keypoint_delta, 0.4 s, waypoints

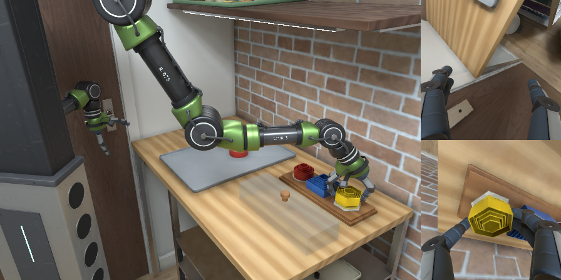R 398 619 882, 13 96 24, -86 -1 50, 65, tips 0 -41 145, 12 41 146, -12 41 146. L -416 582 1289, 38 80 46, -42 60 -68, 126, tips 0 75 145, 12 -74 147, -12 -74 147. Base. Camera 682, -2 43 90, 100 4 0

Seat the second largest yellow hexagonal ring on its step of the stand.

R500512500487500507513501492t500509499i500493500m500492499 L500500500 B500500500
